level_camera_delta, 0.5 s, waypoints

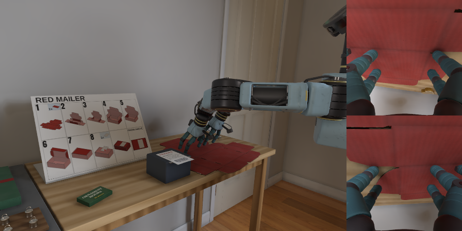R 188 334 1177, -40 90 18, -59 -11 -80, 81, tips 18 -48 131, 19 49 131, -19 49 131, -19 -49 131. L 92 334 1065, -25 90 36, -67 10 -73, 86, tips 18 52 130, 19 -50 131, -19 -50 131, -19 50 131. Base. Camera 361, 1 18 98, 100 -4 0

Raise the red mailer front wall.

R541501522499501501507t501494500i500501500m500501500r500499500 L543500524500500499497t501496501i500500500m500500500r500500500 B500500500
